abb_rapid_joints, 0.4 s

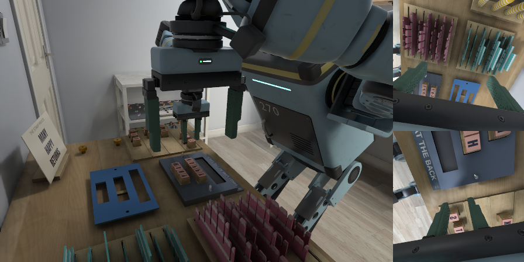R joints 146 28 -113 122 -77 71 0, 407 -97 61, 0 0 -100, 100 -5 0, 34. L joints 142 37 -86 69 99 -111 121, 596 294 255, 0 1 -100, 100 -5 0, 110. Torso joints 331. Base. Camera 752 587 398, -44 -82 -38, -89 46 3
T_ROB_R: MoveAbsJ [145.7,28.4,-112.7,121.6,-77.3,70.6,-0.1], vmax, fine, tool0;
T_ROB_R: g_MoveTo 34.0;
T_ROB_L: MoveAbsJ [141.6,37.2,-85.6,69.3,98.9,-110.7,121.4], vmax, fine, tool0;
T_ROB_L: g_MoveTo 110.0;
Set_torso [330.5];
Set_base [0.0,0.0,0.0];

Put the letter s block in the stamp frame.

T_ROB_R: MoveAbsJ [147.3,35.7,-115.8,129.5,-80.0,69.9,0.4], vmax, fine, tool0;
T_ROB_L: MoveAbsJ [141.6,37.2,-85.6,69.3,98.8,-110.7,121.3], vmax, fine, tool0;
Set_base [-0.1,-0.1,0.0];
